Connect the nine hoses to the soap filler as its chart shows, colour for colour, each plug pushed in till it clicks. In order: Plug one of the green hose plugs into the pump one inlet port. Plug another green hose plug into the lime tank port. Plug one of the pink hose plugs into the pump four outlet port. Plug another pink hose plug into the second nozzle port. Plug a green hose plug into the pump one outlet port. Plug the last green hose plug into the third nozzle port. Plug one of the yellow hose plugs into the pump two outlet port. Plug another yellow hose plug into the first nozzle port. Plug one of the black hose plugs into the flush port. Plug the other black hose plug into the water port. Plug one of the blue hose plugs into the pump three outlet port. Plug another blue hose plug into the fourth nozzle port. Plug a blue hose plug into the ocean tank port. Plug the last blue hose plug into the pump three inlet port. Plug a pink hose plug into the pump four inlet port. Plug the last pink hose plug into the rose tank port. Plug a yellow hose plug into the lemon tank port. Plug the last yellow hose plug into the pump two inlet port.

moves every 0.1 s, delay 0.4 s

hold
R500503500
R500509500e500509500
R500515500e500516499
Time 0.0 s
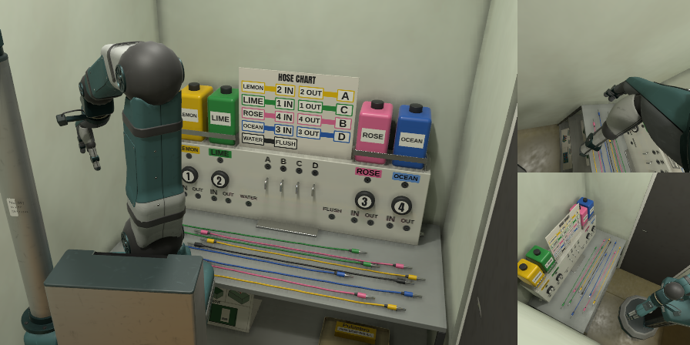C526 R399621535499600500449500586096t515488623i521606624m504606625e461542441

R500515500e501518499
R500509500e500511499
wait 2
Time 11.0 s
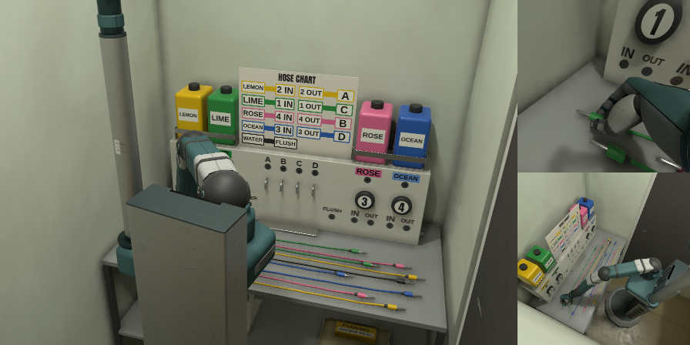C526 R419753669451586513526500597005t517528624i517552625m506544568e456637588

R504490506493515512500
R504490507493515512500m500501498
R504491506493515512500
R504492505493515511500
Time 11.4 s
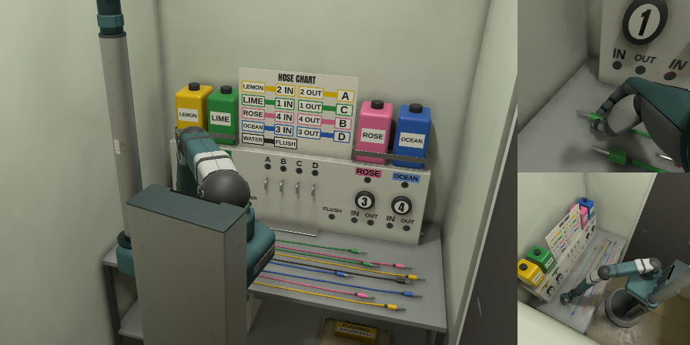C526 R420749671443580515539510592005t516528624i518552625m506544565e457632588

R505493506493515511500
R505493507493515511500
R505494507492516511500
R505494508493516511500
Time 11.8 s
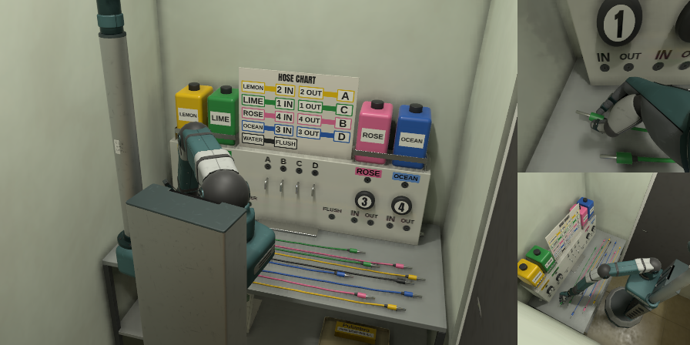C526 R421744674433572521554527579006t516527624i517553625m506545563e458630588

R505495508493516510500
R505497507493516510500
R505497507494516510500
R504498506494516510500t503513497
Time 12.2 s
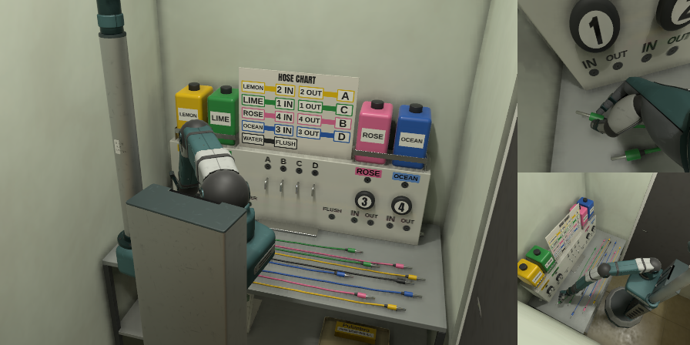C526 R422741677428563529564545562006t516527624i517553625m506545562e459629589

R503498505494516511500
R503499505495517511500
R503499504495517511500
R502499503495516510500
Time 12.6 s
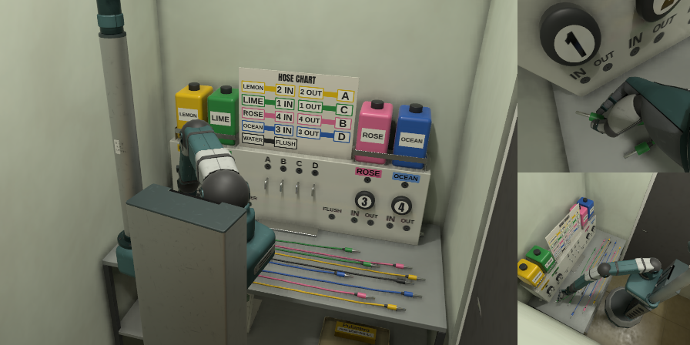C526 R424740680427556540568560542006t516527624i517553625m506545562e459629589

R501499503495516510500
R501500503495517510500
R501500502494517510500
R500500502494517510500
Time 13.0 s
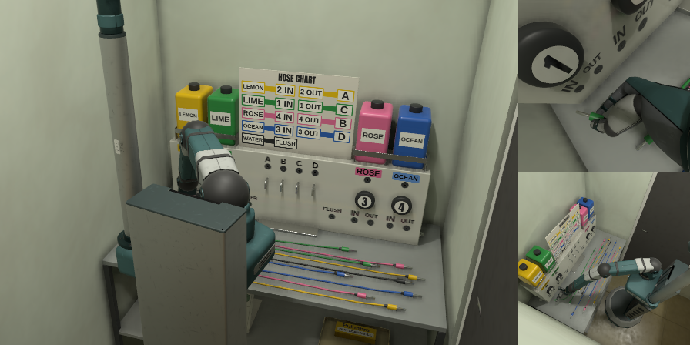C526 R425739682430548552566573521006t516528624i517553625m506545562e459630589

R500500502495517510500
R500500501496514508500
hold
R500500500499502501500
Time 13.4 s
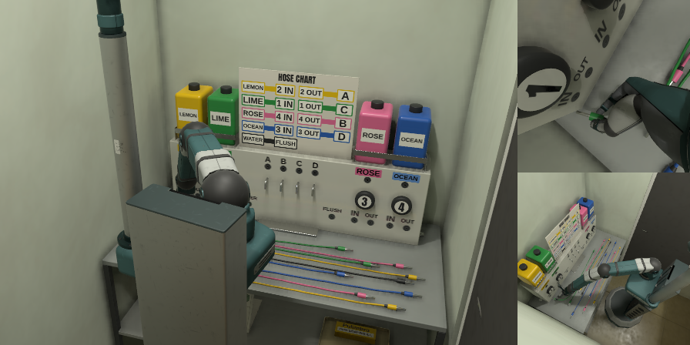C526 R425739684437543564557582500006t516528624i517553625m506545562e458631589

Rt503512497i501489496
hold
hold
hold
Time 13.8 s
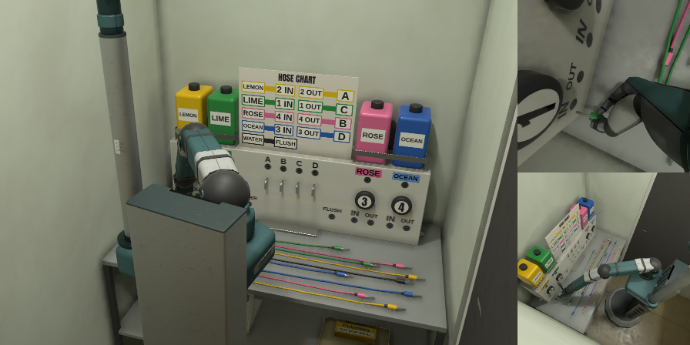C526 R425739685444541572548587488006t516528624i517553625m506545562e458631588

hold
hold
hold
R502501501500501500500
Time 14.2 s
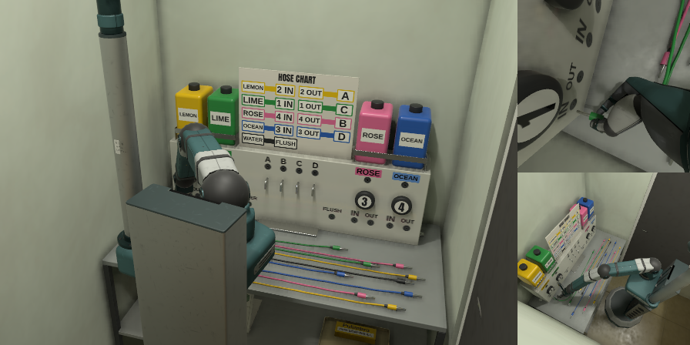C526 R425739685444541572548587487006t517528624i516553626m506545562e458631588

R504502502t502515496i502486494
R505504502499501500500i503485494
R505504502499501500500t502517496i503484494
R504502501
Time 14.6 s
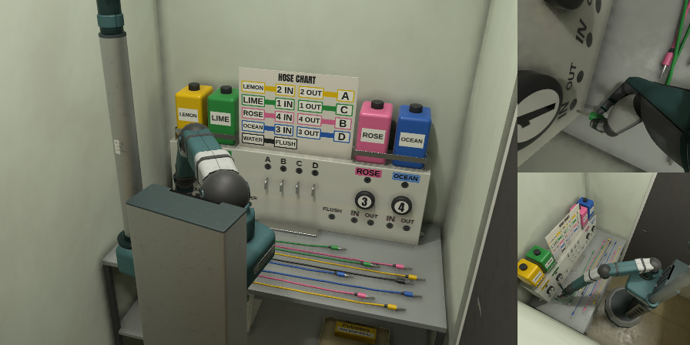C526 R425739685444541572548587487006t517528624i516553626m506545562e458632588

R502500501
Ri502482492
hold
hold
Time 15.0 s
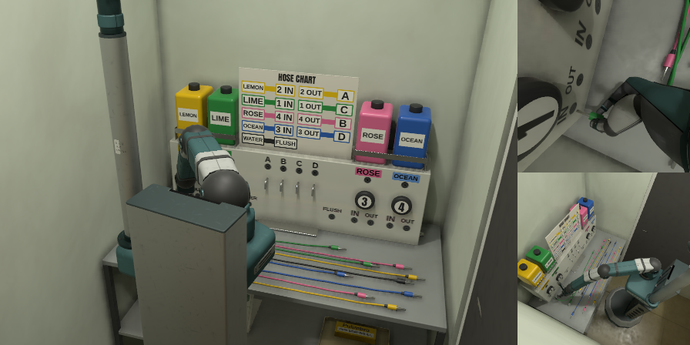C526 R427740686445542572548587486006t518529624i517554626m506545562e459633589

hold
hold
Rt504517495
hold
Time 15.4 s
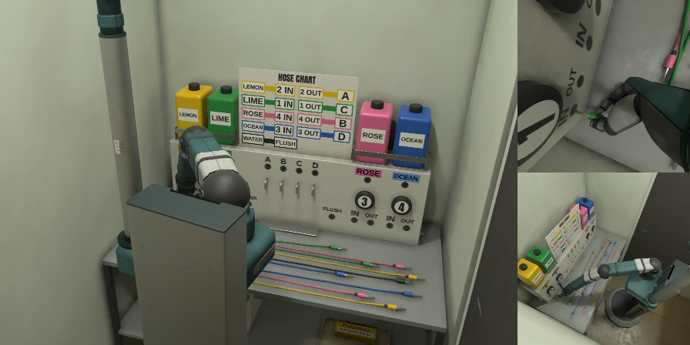C526 R427740686445542572548587486005t517529625i521553626m506545562e459633589

hold
R500499499496502500500t505517495
R500498499491504500500
R500497499488505499500
